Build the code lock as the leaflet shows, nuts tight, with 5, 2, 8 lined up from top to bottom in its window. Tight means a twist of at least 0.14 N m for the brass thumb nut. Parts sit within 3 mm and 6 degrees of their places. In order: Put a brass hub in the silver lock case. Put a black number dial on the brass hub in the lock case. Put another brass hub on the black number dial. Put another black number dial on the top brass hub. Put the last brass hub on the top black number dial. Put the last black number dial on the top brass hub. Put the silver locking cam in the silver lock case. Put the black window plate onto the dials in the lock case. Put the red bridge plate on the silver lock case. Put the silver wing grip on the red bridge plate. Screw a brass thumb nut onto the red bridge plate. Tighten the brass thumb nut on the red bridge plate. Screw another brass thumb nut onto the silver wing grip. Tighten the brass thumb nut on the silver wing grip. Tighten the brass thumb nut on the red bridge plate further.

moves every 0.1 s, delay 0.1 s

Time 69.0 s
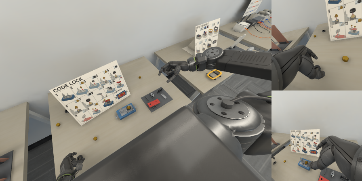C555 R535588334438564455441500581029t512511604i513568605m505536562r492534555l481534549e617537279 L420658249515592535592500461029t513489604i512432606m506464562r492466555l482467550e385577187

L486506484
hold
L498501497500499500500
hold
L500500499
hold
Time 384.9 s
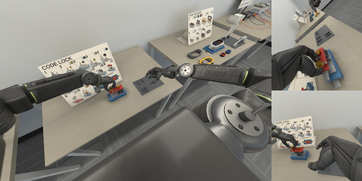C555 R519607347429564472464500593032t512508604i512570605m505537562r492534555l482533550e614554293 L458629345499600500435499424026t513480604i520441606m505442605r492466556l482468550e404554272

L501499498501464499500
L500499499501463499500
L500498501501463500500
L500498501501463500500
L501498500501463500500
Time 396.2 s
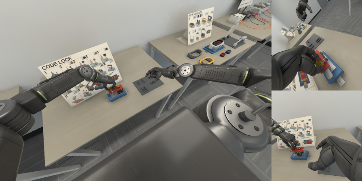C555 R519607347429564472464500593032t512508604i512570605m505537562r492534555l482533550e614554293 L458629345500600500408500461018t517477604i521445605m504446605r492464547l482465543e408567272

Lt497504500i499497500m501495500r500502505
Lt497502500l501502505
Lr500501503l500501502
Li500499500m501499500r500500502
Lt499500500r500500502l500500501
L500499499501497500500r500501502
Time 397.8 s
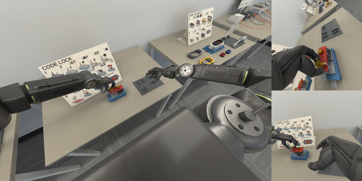C555 R519608347429564472464500593032t512508604i512570605m505537562r492534555l482533550e613555293 L458629345499600499456499410027t513480604i520441605m505441605r492466556l483467550e404554271

L501498500501463500500
L501498500501463500500
L500498500501463500500
L500499499501464500500e514510509
L500499499501466500500
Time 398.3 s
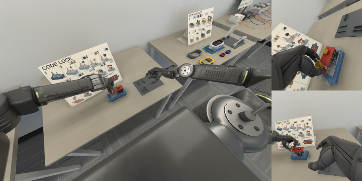C555 R519608347429564472464500593032t512508604i512570605m505537562r492534555l482533550e613555293 L458629345500600500506500400027t513480604i520441605m506441605r492466556l483467550e407559273

L500499499501471500500
L500499499500478500500
L500499499500485500500
L500500498
hold
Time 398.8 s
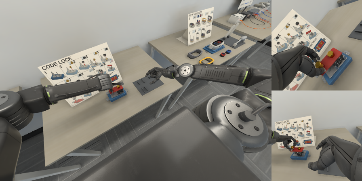C555 R519608347429564472464500593032t512508604i512570605m505537562r492534555l482533550e613554293 L458628345500600500535500406027t513480604i520441605m506441605r492466556l483467550e411561276

hold
hold
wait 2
Lt500498500i500501500m500502500
Lt500495500i500505500m500505500
Lm500505500
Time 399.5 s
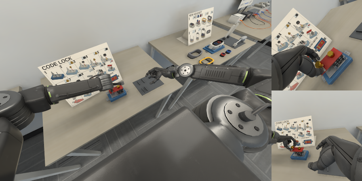C555 R519608347429564472464500593032t512508604i512570605m505537562r492534555l482533550e613554293 L458629345500600500536500407025t513479604i520442605m506442605r492466556l483467550e411561276

Lt500496500i500505500m500505500
Lt500501500i500505500m500505500
Li500505500m500501500
Li500505500
Lt500493498i499502499m500504498
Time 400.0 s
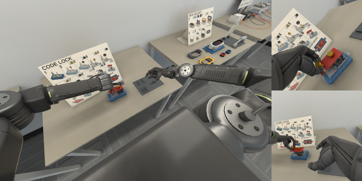C555 R519608347429564472464500593032t512508604i512570605m505537562r492534555l482533550e613554293 L458629345500600500536500407018t513478605i520449606m506446606r492466556l483467550e411561276

L500500498500503500500t501482495i498507497m499509496r500500498l500500499
L500500498500510500500t502479493i498509496m499511495l500500498
L499499498500517500500r500500497
L499499499500520500500t501481493i499510496m500511495l500500498e491494495
L499499499500521500500r500500498l500500498
L499499499501520500500t499479492i498511496m500512495r500500498
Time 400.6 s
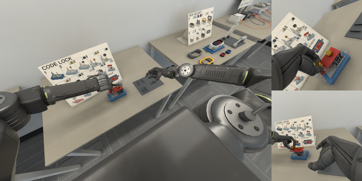C555 R519608347429564472464500593032t512508604i512570605m505537562r492534555l482533550e613554293 L458629345500600500519500402013t516474604i520450605m505448605r492466553l482467547e408560274

L500499499501519500500t497482494i498509497m500510496r500500498l500500498
L500499498500518500500t496479492i498510496m500511495r500500498
L500499498500516500500t496476490i498511495m500512494r500500498l500499498
L499499498500515500500t495479492i498509497m500511495r500500498
L499499498500515500500t495477490i498510496m500512494l500499498e497492499
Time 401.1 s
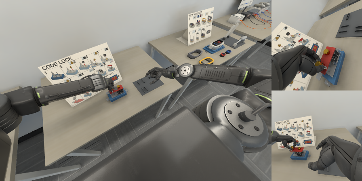C555 R519608347429564472464500593032t512508604i512570605m505537562r492534555l482533550e613555293 L458629345499600500494500400012t517474604i520451604m505448605r492467550l482466545e405558272

L499499499500515499500t494476490m499513494r500499498
L500499499500515499500i498511496l500499499
L500499499500514500500
L499499499500514500500t493476489r499499499
L499499499500514500500
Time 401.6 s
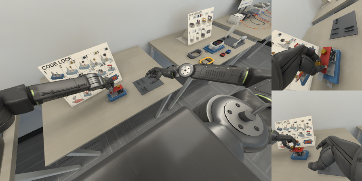C555 R519607347429564472464500593032t512508604i512570605m505537562r492534555l482533550e613554293 L458629345500600500474500403010t518473604i520451604m503449605r492466547l482465543e404555272

L499499499501515500500t491477489m502513493r499499500
L499499499501515500500
L499499499500515500500
L498499499500514500500
L497498500500513500500t491477489i499507497m498513494r500499499
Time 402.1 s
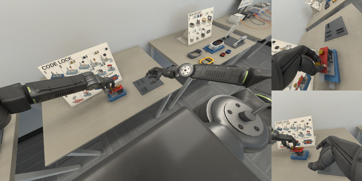C555 R519607347428564472464500593032t512508604i512570605m505537562r492534555l482533550e613554294 L459629345500600500455500411010t517473604i520453604m507448605r491465547l482465543e404553272

L497498500500510500500e502497502
L497498500500507500500
Lt490477490i498505498
hold
L496499500
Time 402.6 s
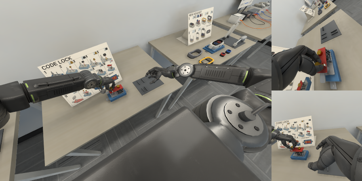C555 R519607347429564472464500593032t512508604i512570605m505537562r492534555l482533550e613554294 L459628345500600500445500416008t517472603i520454604m506448605r491464547l482465543e404553272

Lt489478489i499504498m499514493
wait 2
Lt495489496i499502499m499507497
Lt500500501i500500501m499500500
Lt500501500i500499500m500499500
Lt499501500i500499500m500499500
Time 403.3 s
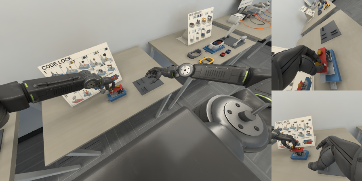C555 R519607347429564472464500593032t512508604i512570605m505537562r492534555l482533550e613554294 L458628345500600500445500417013t519474604i520451605m506447605r491464547l482465543e404553272

Lt498501499i500499499m500498500
Lt498502500i499499500m500498500
Lt496505500i500494500m500495500r500501503l500502502
L500499499t495506500i500492500l500501502
Lt495505500i500491500r500502506l500502505
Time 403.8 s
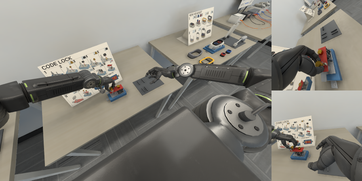C555 R519607347429564472464500593032t512508604i512570605m505537562r492534555l482533550e614554293 L458628345500600500445500417023t515479604i520445605m506442605r491465549l482466544e404552272

Lt497502500i500496500l500500503
Li500499501r500500503
Lr500500502l501500501
Lr500500502l501500501
Ll500500501
Lr500500502l500500501
Lr500500501l500500501
hold
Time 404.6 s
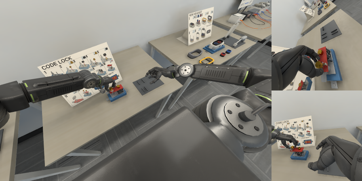C555 R519607347429564472464500593032t512508604i512570605m505537562r492534555l482533550e614554293 L458628345500600500445500417028t512481604i520440606m506441605r491466555l482467549e404552272

hold
L500499498500496500500t500499500i500502499m499501499l501501501
L500499498500492500500t501494499i499504499m499503499r500500499l501501500
L500499498500485500500t500499500i500501500m500501500r501500500l500500501
L499499499500479500500t500496500i500502500m500502500r500500499l500500499
L500499499500474500500t500502501i500498501m500499501r500500501l500500501
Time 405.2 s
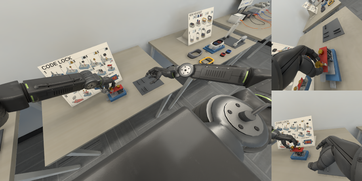C555 R519607347429564472464500593032t512508604i512570605m505537562r492534555l482533550e614554293 L458628345500600500457500410023t513478604i520443605m505443605r492466555l482467550e405552272

L500499499501470500500i500499500
L500499499501468500500
L499499500501467500500m500499500e508510505
L500499500501468500500
L500498500501468500500
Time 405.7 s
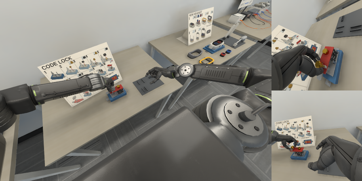C555 R519607347429564472464500593032t512508604i512570605m505537562r492534555l482533550e614554293 L458628345500600500499500400026t513480605i520442605m505441606r492466556l482467551e406556273

L500499499500470500500
L500499498500473500500
L500500498500480501500
L500500498500486501500
L500500499500492500500
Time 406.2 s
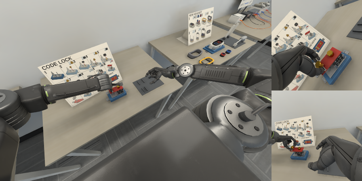C555 R519607347429564472464500593032t512508604i512570605m505537562r492534555l482533550e613554293 L458629345500600500533500406026t513480605i520442605m505441605r492466556l482467551e411559276

L499499499500496500500
hold
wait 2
Lt500498500m500501500
Lt500495500i500504500m500505500
Lt500495500
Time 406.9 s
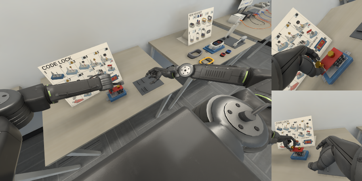C555 R519607347429564472464500593032t512508604i512570605m505537562r492534555l482533550e613554293 L458629345500600500536500407025t513479605i520442605m505442605r492466556l482467551e411560276

Lt500495500i500505500m500505500
Lt500501500i500505500m500505500
L500500499t500501500i500505500m500501500
Li500505500
Lt500494499i500502500m500503499r500500499
